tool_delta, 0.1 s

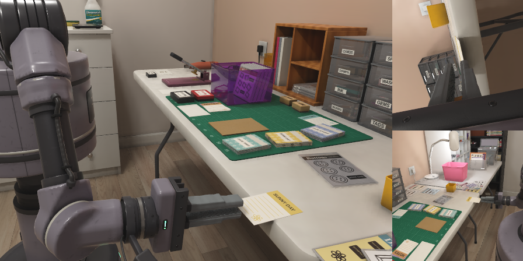R 71 321 458, 93 10 35, -9 99 -4, 12. Camera 1075, 1 37 93, 100 -2 0

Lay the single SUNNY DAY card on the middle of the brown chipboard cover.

R500511499511500500518
